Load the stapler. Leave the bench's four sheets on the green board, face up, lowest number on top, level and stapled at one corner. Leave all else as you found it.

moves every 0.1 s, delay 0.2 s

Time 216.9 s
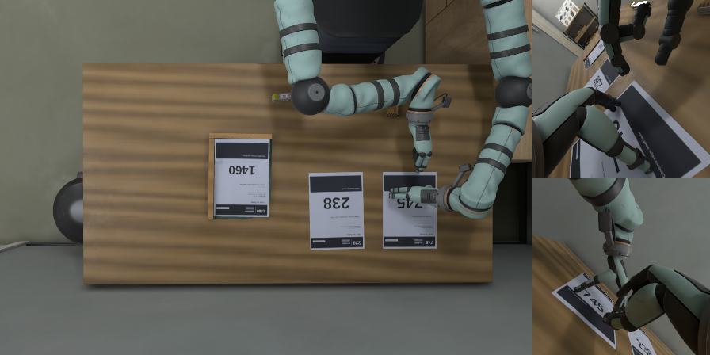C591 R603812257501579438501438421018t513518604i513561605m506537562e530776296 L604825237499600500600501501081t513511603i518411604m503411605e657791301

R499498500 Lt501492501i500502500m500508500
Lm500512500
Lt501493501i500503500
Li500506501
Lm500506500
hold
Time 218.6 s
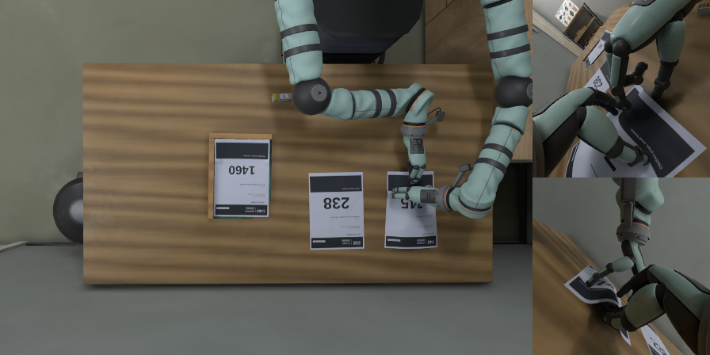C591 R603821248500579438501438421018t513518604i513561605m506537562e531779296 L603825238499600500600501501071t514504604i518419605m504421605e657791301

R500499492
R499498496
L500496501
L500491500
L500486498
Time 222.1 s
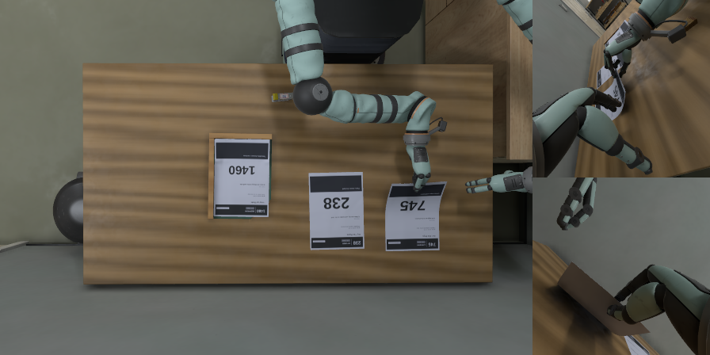C591 R603813241500570428501428430000t513530605i514544605m506537562e531777296 L648806247500600499595500530081t513511603i518412605m504411605e687783317

R499488497504500499500t500506500e501489500 L510500529500484501500
R499478494508500499500t500508499e499480499 L509499524501487501500
R499474492509500500500t500508499i500498499e499479500 L505498514501492500500
R499473492509500500500t501506498i501496499e498480501 L500499505
R499470492508500500500m500500499
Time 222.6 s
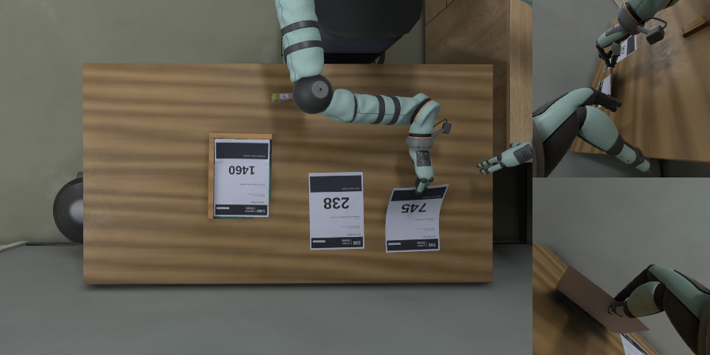C591 R603807240501575434501434425000t512532606i514543606m506537562e530772296 L653806262500600499582500557081t513511603i518412605m504411605e703779337

R499469494507500500500m500500498 L499499501
R499460494504500500500t500506498
R497451494502500500500e500475504
R488450494e493473504
R477455494
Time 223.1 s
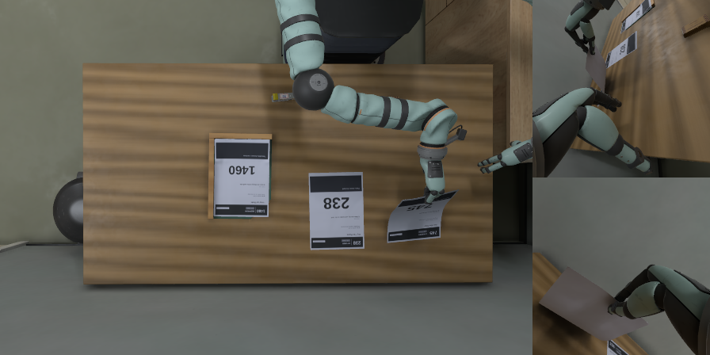C591 R603789235500583444501444417000t513532606i514543606m506537560e530761297 L654806262500600500582500558081t513511603i518412605m504411605e703778338

R465469493
R455483492
R450491492500501500500
R450494492e460500504
R450494492e461498507
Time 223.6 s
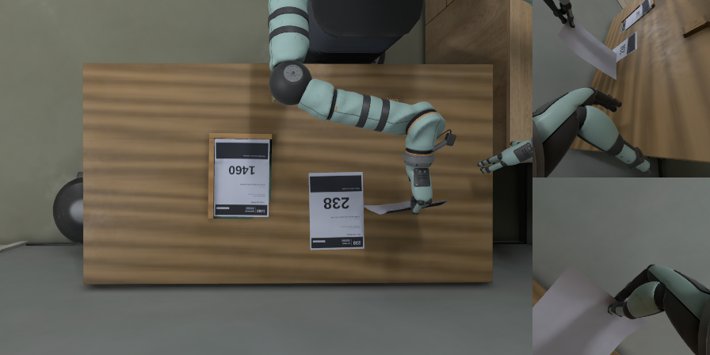C591 R586772231501583444500444417000t513532606i514543606m506537560e516751298 L653806262500600500582500558081t513511603i518412605m504411605e703778338

R451494493
R450494493
R450494493500501500500
R450495492
R450495492e470500515
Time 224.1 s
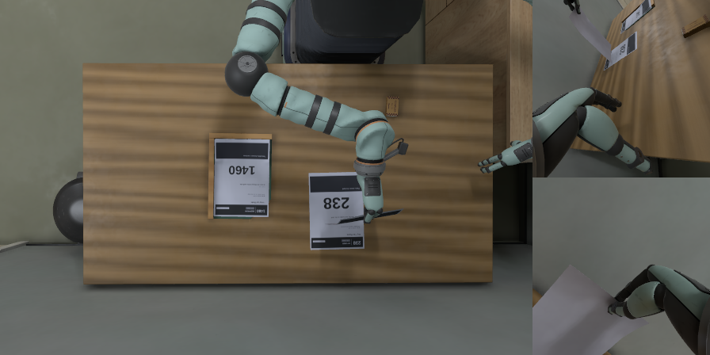C591 R559770226500583444500444417000t513532606i514543606m506537560e494751303 L654806262500600500582500558081t513511603i518412605m504411605e703778339

R450494493500501500500
R450493493
R450494493
R450495493
R451494492500501500500e482500515
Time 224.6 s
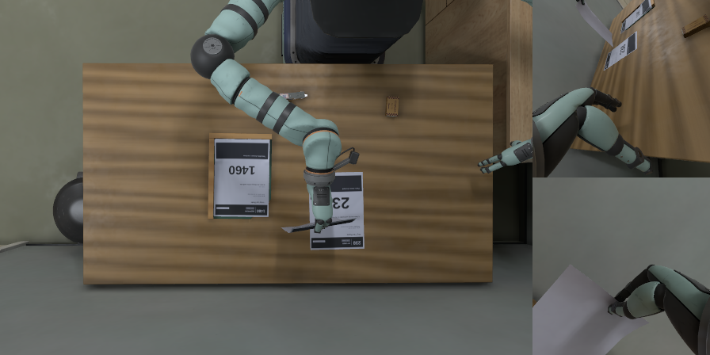C591 R532767221500583444499444417000t513532606i514543606m506537560e476752312 L653806262500600500582500558081t513511603i518412605m504411605e703778338

R451494492
R451494493
R451494493
R451494492
R452495493500501500500
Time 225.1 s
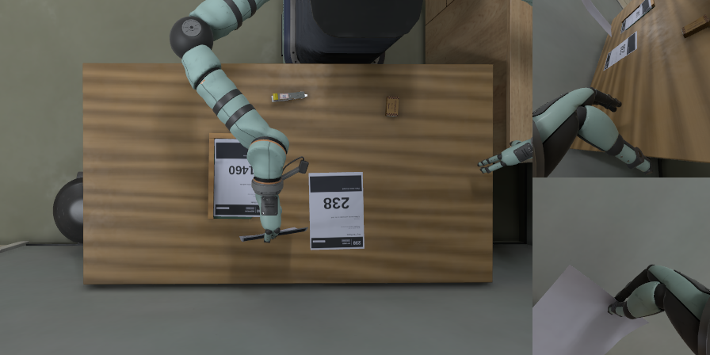C591 R505765216499583444499444417000t513532606i514543606m506537560e465753321 L653806262500600500582500558081t513511603i518412605m504411605e703778338

R457495494
R467495496e499499502
R482496498
hold
R500499501
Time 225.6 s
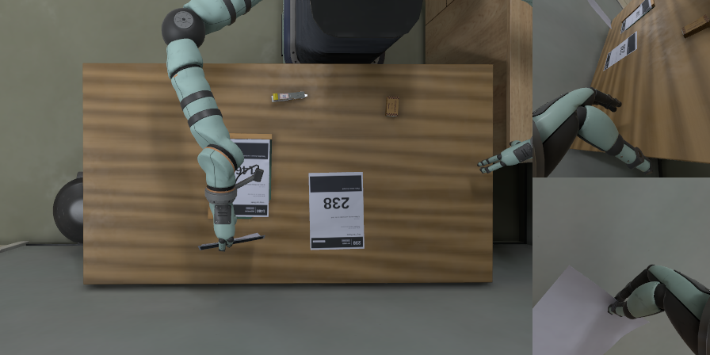C591 R482763212499583444498444417000t513532606i514543606m506537560e461753326 L653806262500600500582500558081t513511603i518412605m504411605e703778338

hold
hold
hold
hold
hold
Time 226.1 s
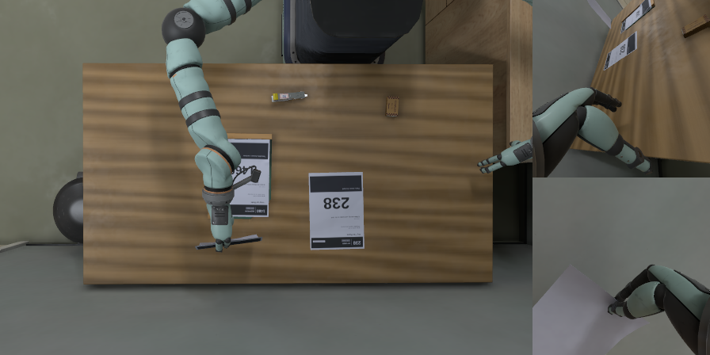C591 R482763212499583444498444417000t513532606i514543606m506537560e461753326 L653806262500600500582500558081t513511603i518412605m504411605e703778338

hold
B499501500
B491506500
B477513500
B466519500
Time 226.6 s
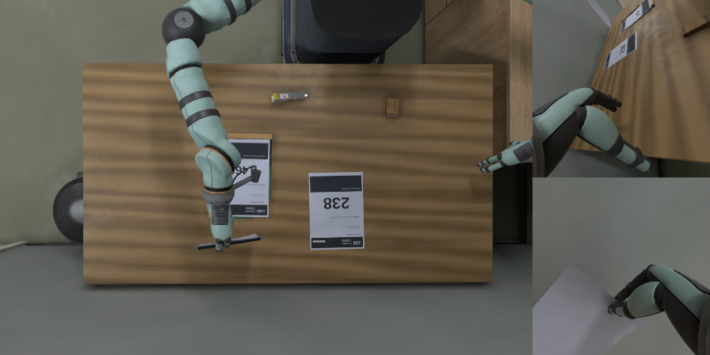C591 R482764212499583444498444417000t513532606i514543606m506537560e461753326 L653806262500600500582500558081t513511603i518412605m504411605e703778339

B463521500
B469518500
B480511500
L496503492501500500500
hold
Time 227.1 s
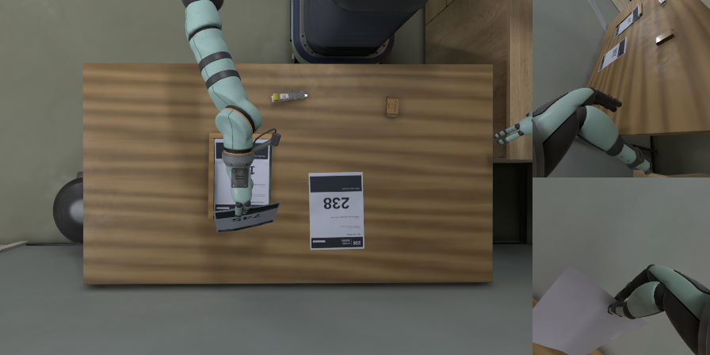C591 R493761232498582443498443418000t513532606i514543606m506537560e470753342 L664805281500600499582501558081t513511603i518412605m504411605e713778355

hold
hold
hold
hold
hold
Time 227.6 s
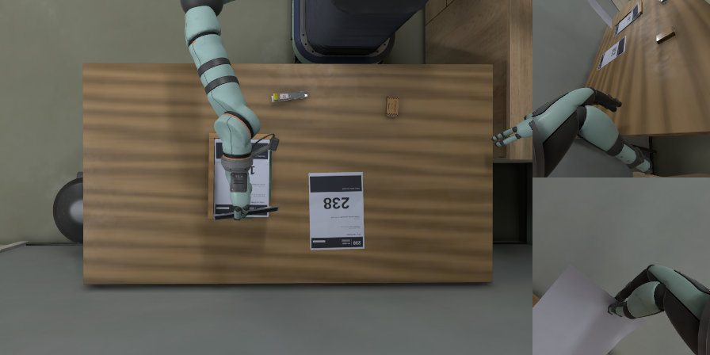C591 R492764229499583444498444417000t513532606i514543606m506537560e471753343 L663806279500600500582500558081t513511603i518412605m504411605e713778356

hold
hold
hold
hold
hold
